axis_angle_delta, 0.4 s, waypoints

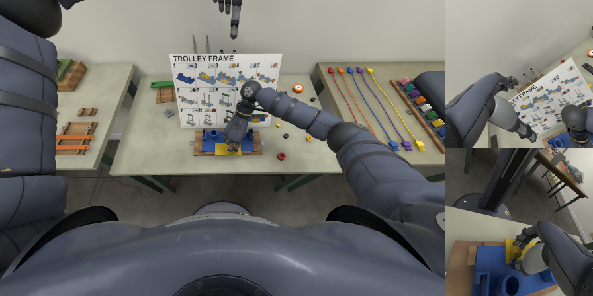R 417 -60 44, 0 1 -100, -88 47 0, 22, tips 15 28 125, 24 65 126, 6 65 125, -10 40 66, -21 39 60. L 557 -26 424, 0 0 -100, -100 0 0, 96, tips 15 12 123, 21 -106 124, 4 -106 125, -13 -107 122, -28 -104 102. Base. Head 0 63. Camera 114 0 612, 45 0 -89, 0 -100 0

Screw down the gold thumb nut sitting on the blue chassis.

right position: -0.1 0.0 0.0; rotation: -0.02 0.01 -1.00 19.9; gripper: 0.3; thumb: 0.2 2.6 -0.9; index: -0.2 -1.2 -0.5; middle: 0.0 -1.1 -0.5; ring: 0.0 0.0 -0.5; little: 0.1 0.0 -0.3
left position: 0.0 -0.1 0.0; rotation: -0.04 -1.00 -0.06 0.1
base: 0.0 0.0 0.0
